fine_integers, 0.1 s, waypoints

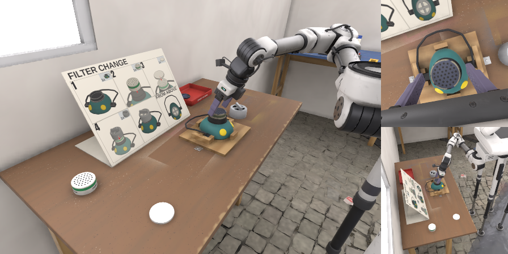R 637 -15 930, 40 -1 -92, -5 -100 -1, 82. Base. Camera 302 644 1280, 49 -71 -51, -82 -58 2
63678,-1524,93027,30731,-747,6408,8195,0,0,0

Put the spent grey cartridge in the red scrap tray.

64129,-1508,91857,30706,-836,6339,8195,-55,44,-1
